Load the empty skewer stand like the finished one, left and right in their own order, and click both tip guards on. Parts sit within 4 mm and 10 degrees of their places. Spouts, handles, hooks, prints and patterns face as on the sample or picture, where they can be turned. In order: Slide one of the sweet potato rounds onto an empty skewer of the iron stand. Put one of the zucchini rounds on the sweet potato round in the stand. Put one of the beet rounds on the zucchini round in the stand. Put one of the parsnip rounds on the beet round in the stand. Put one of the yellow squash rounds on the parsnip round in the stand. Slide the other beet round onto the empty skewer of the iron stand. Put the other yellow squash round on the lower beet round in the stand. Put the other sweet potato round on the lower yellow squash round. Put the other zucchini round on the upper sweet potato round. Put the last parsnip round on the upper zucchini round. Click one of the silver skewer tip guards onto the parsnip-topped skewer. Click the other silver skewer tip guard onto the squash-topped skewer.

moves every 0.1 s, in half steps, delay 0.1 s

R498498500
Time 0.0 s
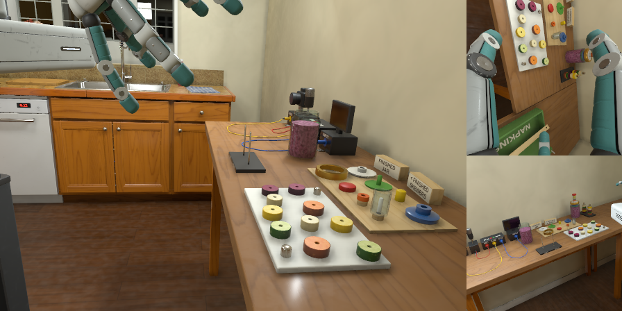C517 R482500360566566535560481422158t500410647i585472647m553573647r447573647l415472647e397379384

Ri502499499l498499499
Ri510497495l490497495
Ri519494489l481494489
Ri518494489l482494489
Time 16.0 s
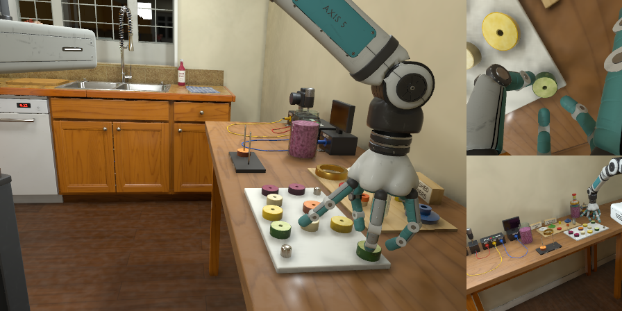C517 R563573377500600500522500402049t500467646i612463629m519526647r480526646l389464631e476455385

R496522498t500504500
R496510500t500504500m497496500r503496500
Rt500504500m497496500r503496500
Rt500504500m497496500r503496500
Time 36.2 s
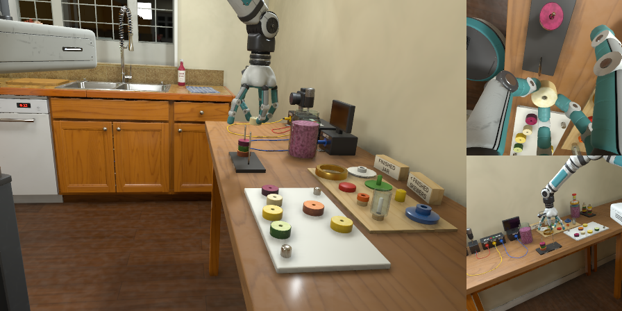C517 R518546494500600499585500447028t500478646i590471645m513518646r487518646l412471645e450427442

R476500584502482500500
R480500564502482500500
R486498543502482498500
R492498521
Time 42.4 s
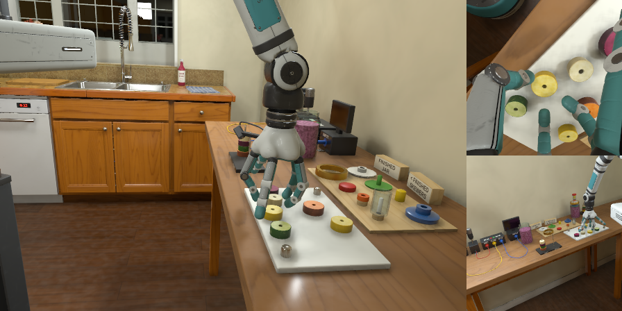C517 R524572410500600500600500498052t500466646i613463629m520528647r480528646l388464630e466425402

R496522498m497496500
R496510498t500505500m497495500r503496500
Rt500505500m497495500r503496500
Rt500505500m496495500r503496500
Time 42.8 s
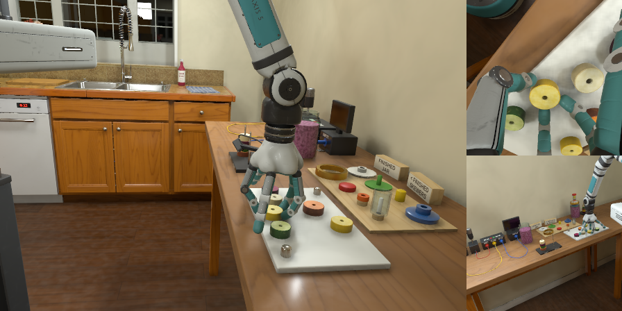C517 R524578410500600500600500498043t500471646i613463629m517524647r483524646l388464630e468430402

Rt500502500m496495499r503496500
R498494500t500505497i499501501m496496497r503496498
R498478500t500513493i496501503m493490494r507491494l504501504
R498456502t500521488i494502506m489485490r511486490l506502505
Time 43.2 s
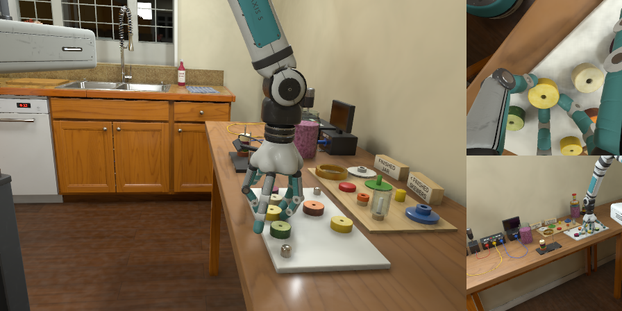C517 R524577410500600500600500498037t500472647i613463629m516521647r484521647l388464630e468429403

R495432514t500521489i494502505r511485491l506502505
R493418530i494502505m488485490l506502505
R491428555500498500500i494502505l506502505
R489444577i494502505l506502504
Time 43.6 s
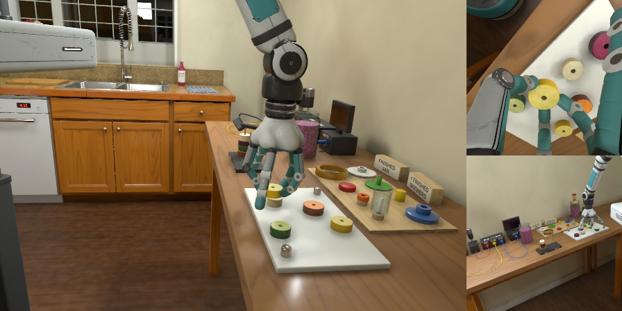C517 R524564413500600500600500498035t500474646i606465635m515520646r485521646l394466635e463420404

R488460591i494502504m489485491l506502504
R487470595500498500500l506502504
R487474597l507502504
R487474597502498500500i496502503
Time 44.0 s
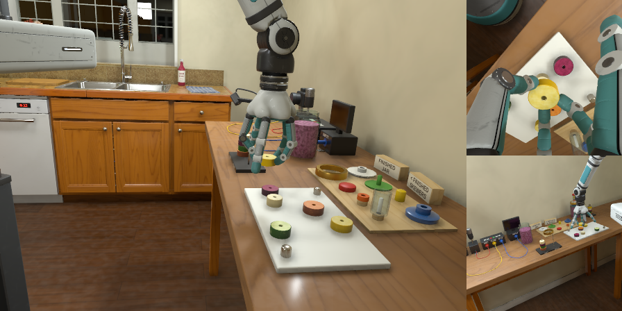C517 R522555433500600499600500499035t500474646i599468640m515520646r485521646l401468640e457415413

R485474597i494502503
R487476595502498500500i495501503l503501502
R487478597
R487480597500498500500i498501501l502501501
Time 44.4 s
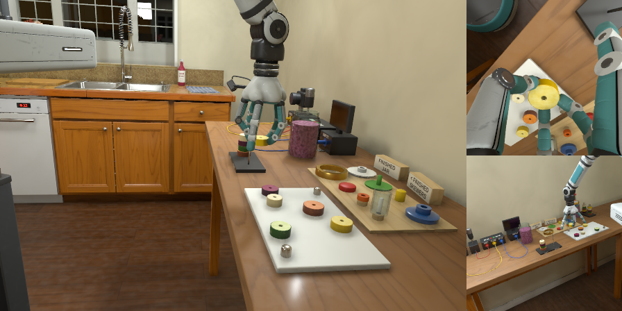C517 R519550455500600500600500500035t500474646i593470643m515520646r485521646l407470644e453415423

R487482599
R485486599502498500500
R485492597
R487494597502498500500i499500500r510485491l501500500
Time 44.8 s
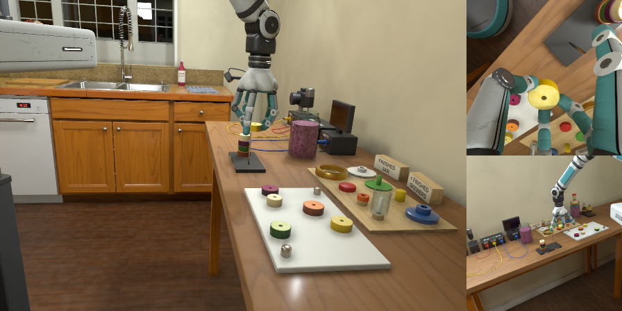C517 R517546477500600500600500502035t500474646i591471644m515520646r485521646l409471645e451419434

R487498599
R485500599500498500500i498500500l501500500
R486502595
R488500587502498498500
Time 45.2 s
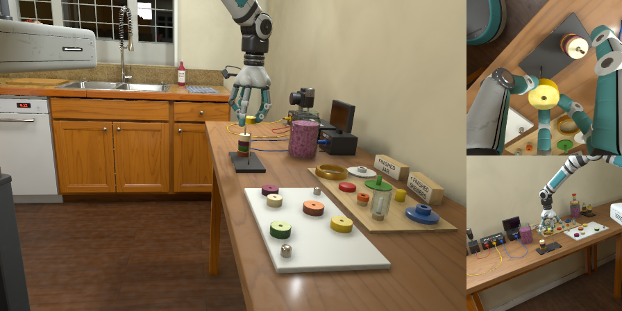C517 R514546500500600500600501503035t500474646i590471645m515520646r485521646l410471645e449428444

R490500565502498498500
R492498541
R494498520
hold
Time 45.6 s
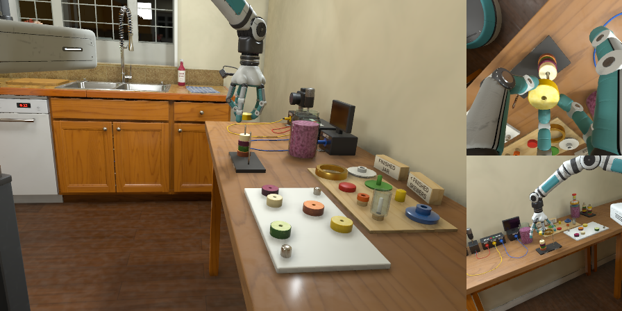C517 R512547515500600500600500504035t500474646i589471645m515520646r485521646l411471645e448436451

hold
hold
R500512498
R502526500
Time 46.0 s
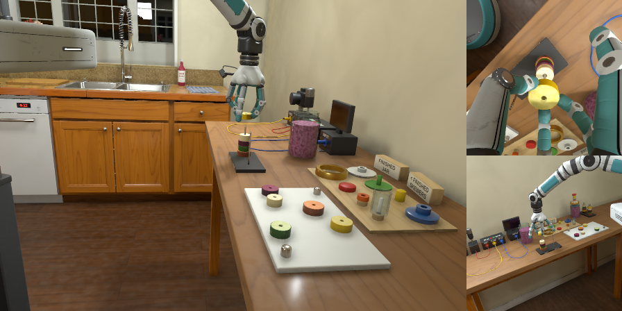C517 R512547516500600500600500504035t500474646i589471645m515520646r485521646l411471645e448437451

R500524500
R498516498
R498512498
R498514498
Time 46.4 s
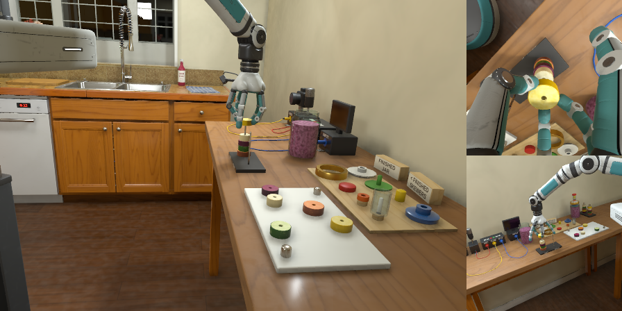C517 R513552516500600500600500504035t500474646i589471645m515520646r485521646l411471645e449441452

R496526498500498500500
R496538498
R498538498
R498532498
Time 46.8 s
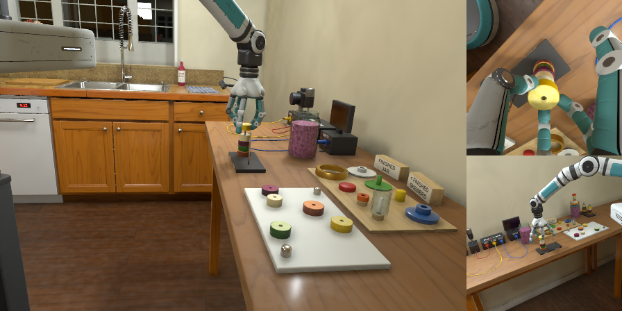C517 R513557516500600500600500505035t500474646i589471645m515520646r485521646l411471645e449445453

R498520496
hold
hold
R498502498t500515493m492489494r508489494
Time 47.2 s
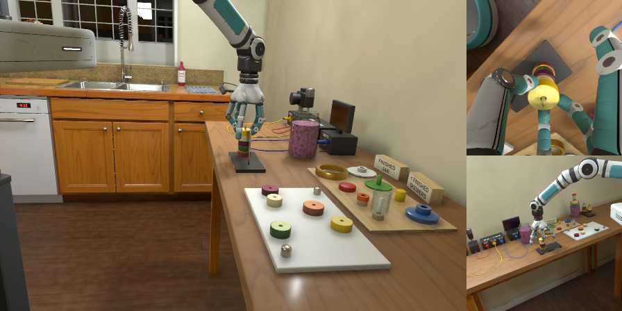C517 R513560516500600500600500505035t500474646i589471645m515520646r485520646l411471645e450447453

R498498498t500505498m497496498r503496498
R498494498t500499500m500501500r500501500
R498488496t500501500m500500499r501500500
R498468496t500501500m500500499r500500499
R499446490t500501499r500500499
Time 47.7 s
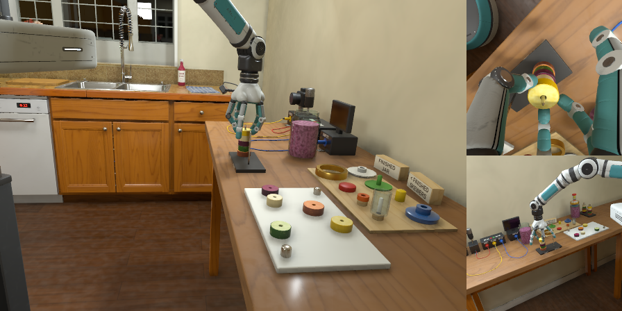C517 R513560516500600500600500505038t500472647i589471645m516521646r484522646l411471645e450446453

R504440460t500498499i503499499m502503500r498502500l497499499
R509450426t500494500i511497494m504506501r496505501l488496493
R512470407i513496492m504506501r496505501l484495491
R513490399t500496501i516495490r497504501l485495490
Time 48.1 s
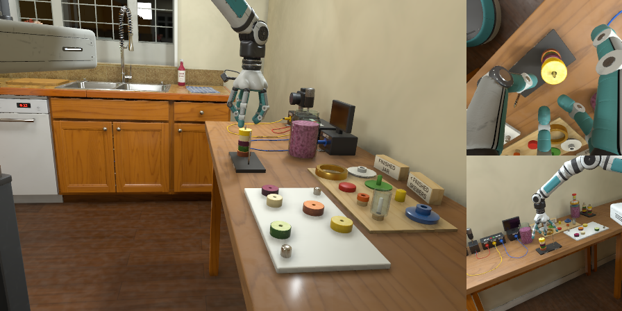C517 R515549508500600500600500505042t500470646i593470643m517523646r483523646l407470643e449433448

R515500397i513496491l489496491
R515502395i510497492l496499496
R515504395m500501500l493498493
R515506395l492498493
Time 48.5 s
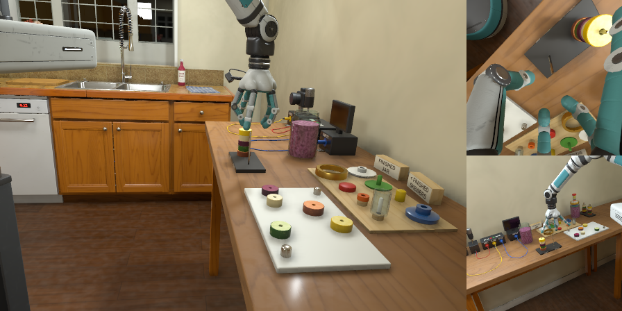C517 R518548485500600501600500505051t500466647i609465632m520527647r480527646l394465635e452424437

R515510397
R513516399i501500499l496499496
R515524401
R515536405
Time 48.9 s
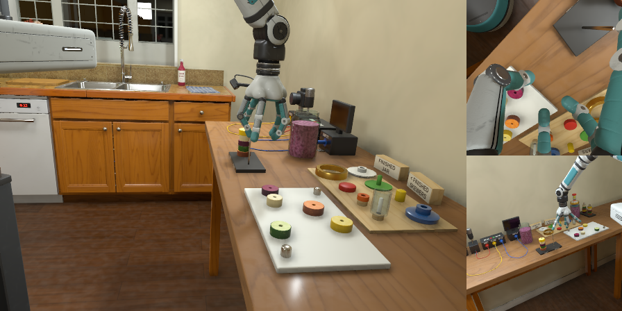C517 R522551462500600501600500505051t500466647i612464629m520527647r480527646l387464630e455419427

R512548415
R508554428
R505546448
R503532466
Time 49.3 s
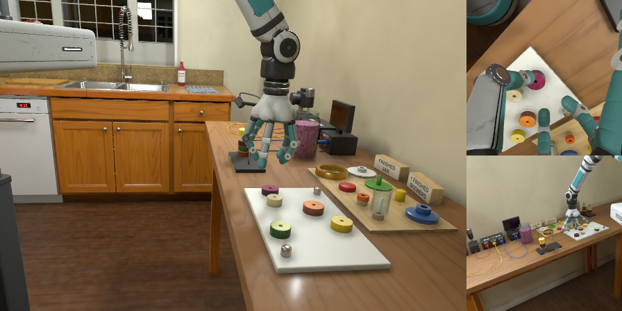C517 R525561444500600500600500505051t500466647i612464629m520528647r480527646l388464629e461423419

R500516482
hold
hold
hold
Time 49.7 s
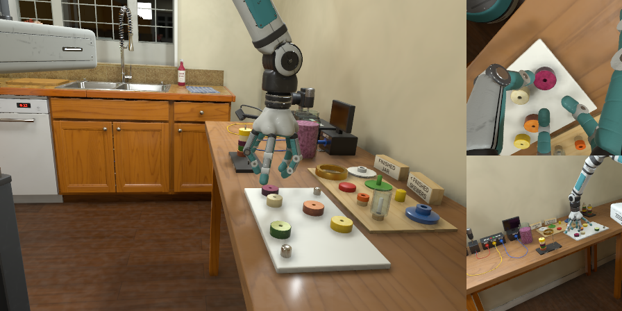C517 R526566439500600500600500505051t500466647i612464629m520528647r480527646l388464629e463426418

R498514500
R498532500
R498542500
R498540500t500502500m499498500r501499500
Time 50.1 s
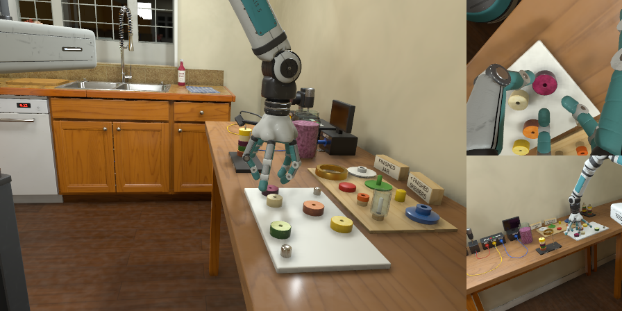C517 R526571439500600500600500505051t500466647i612464629m520528647r480527646l388464629e464428418

R496534500t500505500m497496500r503496500
R498522500t500505500m497496500
R498508498t500505500m497496500r503496500
R496502498t500505500m497496500r503496500
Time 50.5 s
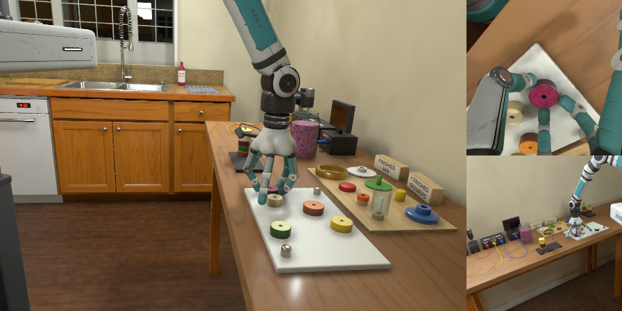C517 R526578440500600500600500505043t500471647i612464629m517524647r483524647l388464629e467434419

Rt500505500m497496500r503496500
Rt500501500m499498500r500501500
R498494498t500514493i499500501m493490494r508490494l502500502
R498480498t500527483i497501503m486480486r515480486l505501504
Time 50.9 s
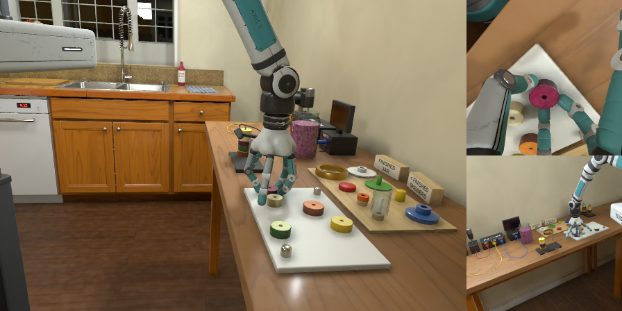C517 R526578439500600500600500505039t500473647i612464629m516522647r484523647l388464629e467434419

R498458500t500535474i495501504m481473479r520473479l506502505
R495434510500496500500i494502505r519474480l506502505
R492420521500490500500t500533477i494502505l506502505
R490420543500488500500t500532478i494502505l506502505
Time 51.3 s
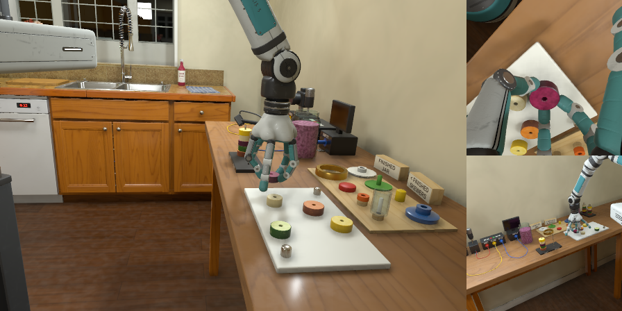C517 R526567441500600500600500507034t500477645i607465633m514521646r484521646l394466635e464428419

R487430561500486500500i494502504l506502504
R483442575500484500500i494502504l506502504
R483452583500484500500i494502504l507502504
R480462587500484500500i493502504l507502504
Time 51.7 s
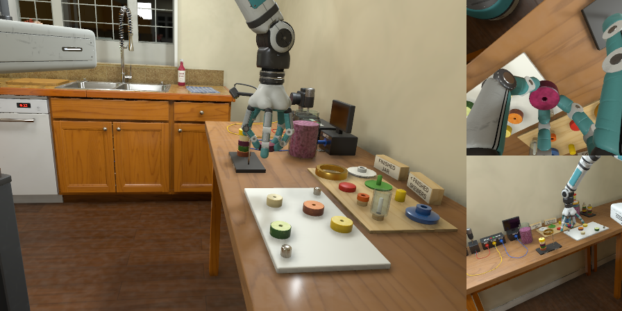C517 R523553456500600500598500518034t500477645i600468639m514521646r484521646l401468640e457420423

R480470589500482502500i493502504l507502504
R480476591502484500500i494502503l506502503
R480482593502484500500t500531478i495502503r520474480
R480490589500484500500
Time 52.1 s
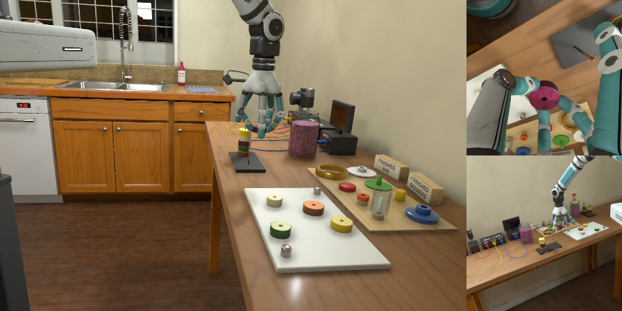C517 R519547476500600500595500531034t500477645i593470643m514521646r484521646l409470644e452420432

R481496581500484500500
R485500561502484500500
R490498539502484500500
R494498518
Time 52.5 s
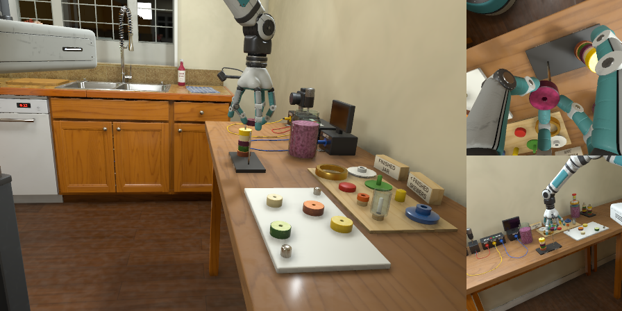C517 R516547492500600500591500542034t500477645i590471645m514521646r485521646l410471645e450425440

hold
R496498498
hold
R496500498
R496512500
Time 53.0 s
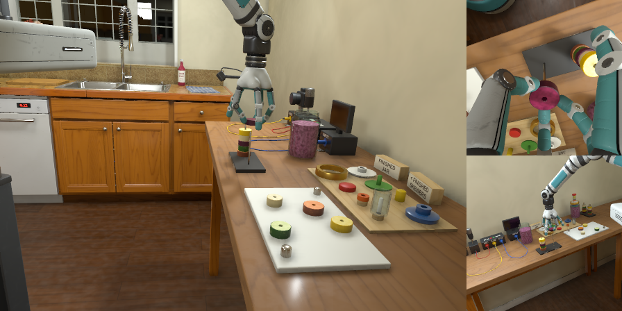C517 R516547494500600500590500544034t500477645i590471645m514521646r485521646l410471645e450426441

R496526500
R496526500
R496518498
R496512498
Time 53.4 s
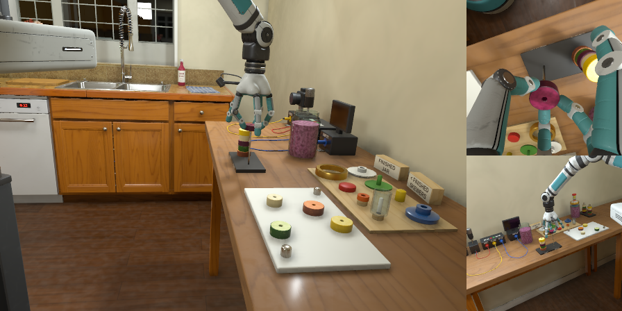C517 R515552494500600500590500544034t500477645i590471645m514521646r485521646l410471645e451428442

R496516498
R496530498
R498546498t500531480i499500500
R498560498
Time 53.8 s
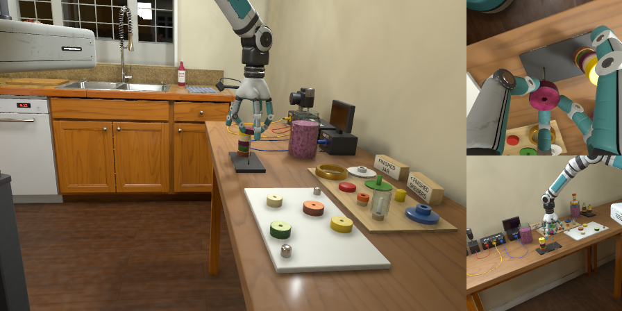C517 R515555494500600500590500544034t500476645i590471645m514521646r485521646l410471645e452430443

R496568498
R496570498
R496570498
R496568498
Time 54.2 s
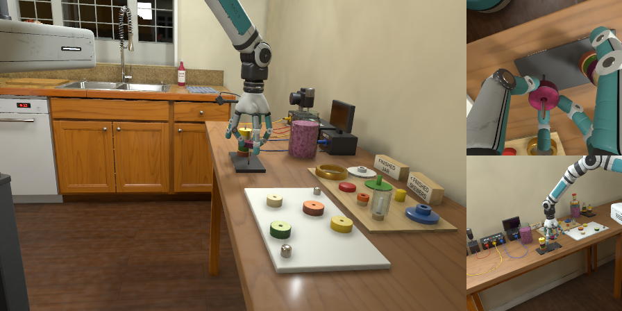C517 R515566494500600500590500544034t500476645i589471645m514521645r484520645l410471645e454438445

R496564498
R496556498
R496542498
R496526498
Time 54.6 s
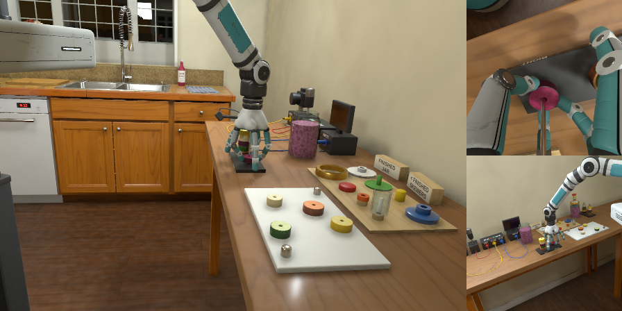C517 R515577494500600500590500544034t500476645i589471645m514521645r484520645l410471645e456447446

R496516498
Rt500533477m483475482r519475482
hold
Rt500526484m487480488r515481488
R496506498t500509496m495493497r506493497
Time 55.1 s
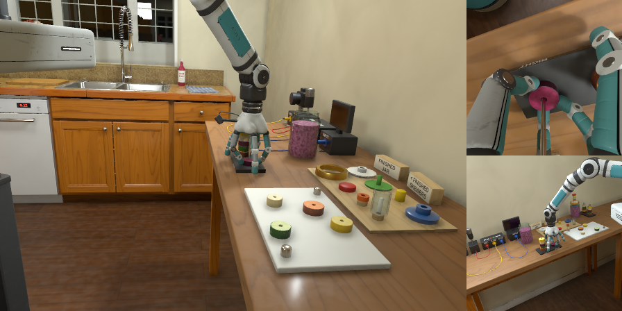C517 R515579494500600500590500544034t500476645i589471645m514521645r484520645l410471645e456448446

R496500498t500499500m501500500r501500500
R496496498r500501500
R496490496m501500500
R496468496t500500499m500500499r500500499
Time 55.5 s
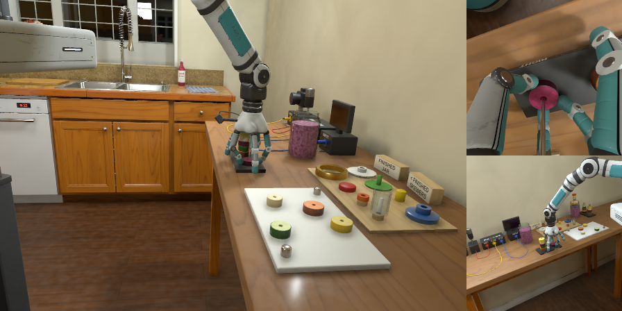C517 R516578494500600500590500544038t500473646i589471645m515522646r483522646l410471645e456447446

R496440498t500497499i502499499m501502499r499502499l499500499
R496414500t500493500i510497495m503505500r497505500l491497495
R498400496t500494501i516495491m504505501r497505501l484495491
R506398482500498500500t500496501m504504501l486495491
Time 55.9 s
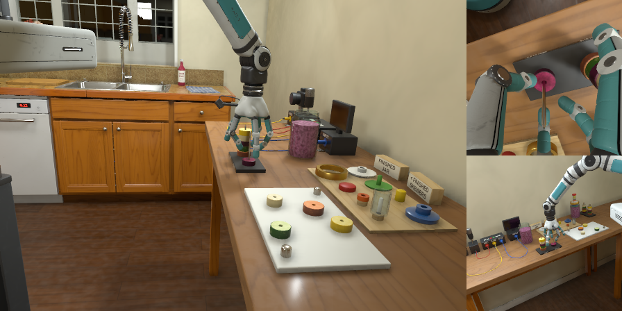C517 R515564494500600500590500544046t500469645i595469642m517525645r481525645l405469642e454438445

R513408465t500498501i512496491r499502501l488496491
R526442436500498500500i509497493l492497493
R538476411500496500500i507498494l493498494
R543498401
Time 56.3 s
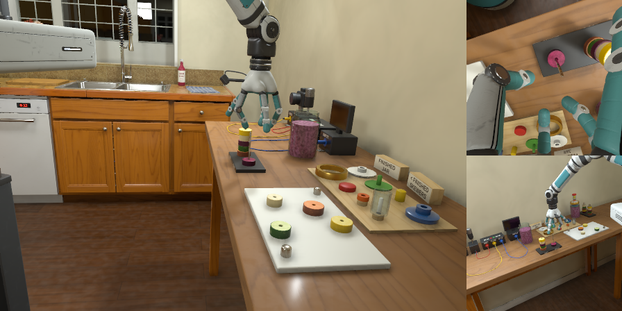C517 R520548483500600501589500546052t500466646i610464632m520528646r480527646l390464632e452425438

R543508401498496500500i501500499
R543512401498496500500
R543512401500496500500i502499498
R541510401500496500500i504499496
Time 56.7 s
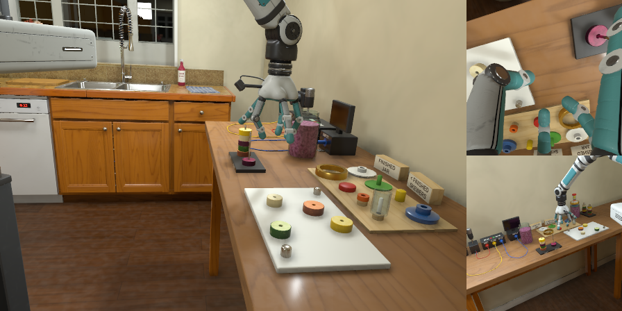C517 R530550462500600500587500549052t500466646i610465632m520528646r480527647l388464630e457424428

R541512401498496500500
R543514401498496500500
R543516401500496498500i504498496
R541518401i502499497
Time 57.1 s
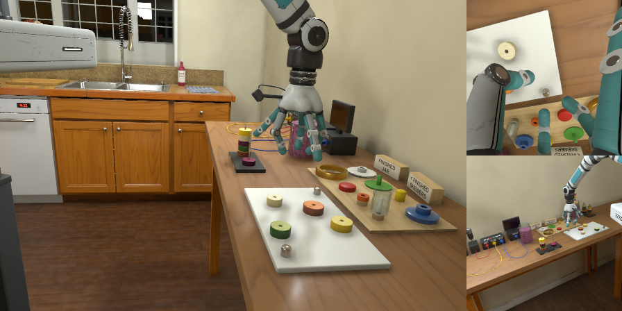C517 R540554440499600500586500552052t500466646i610465632m520528646r480527647l388464629e463426417

R543520403500498500500i503499497
R541526405500496500500
R541530405498496498500i502499498
R538530409498496498500i503499497
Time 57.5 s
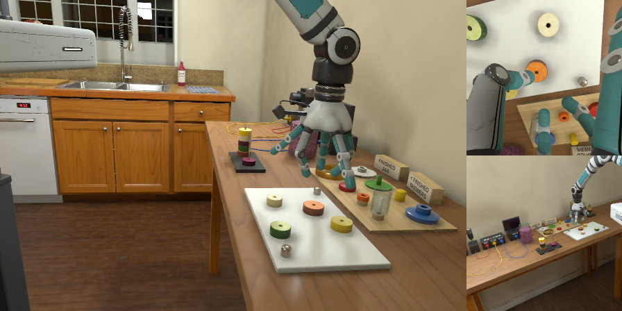C517 R550559418499600501584500554052t500466646i611464631m520528646r480527647l388464629e469433407

R536528415500496500500
R526520434500496500500i502499498
R518512455
R508504479498498498500
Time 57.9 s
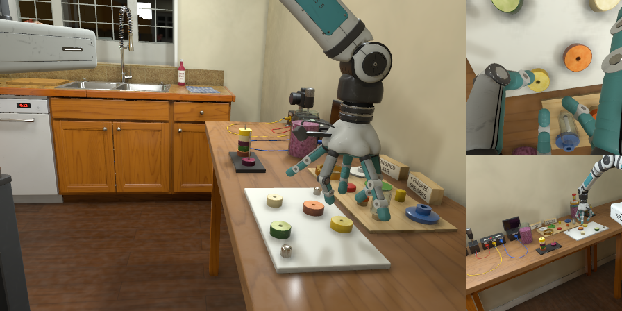C517 R558565402499600501583500556052t500466646i612464630m520528646r480527647l388464629e474443398

hold
R496498500
hold
R498500498
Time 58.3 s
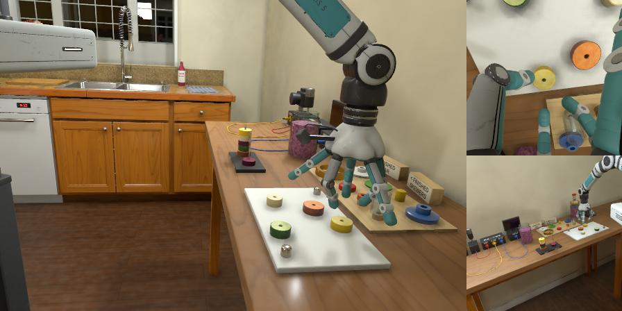C517 R558566400500600500582500557052t500466646i613463629m520528646r480527647l388464629e474445396

R496514498
R494530497
R496540498
R498542500t500502500r501499500
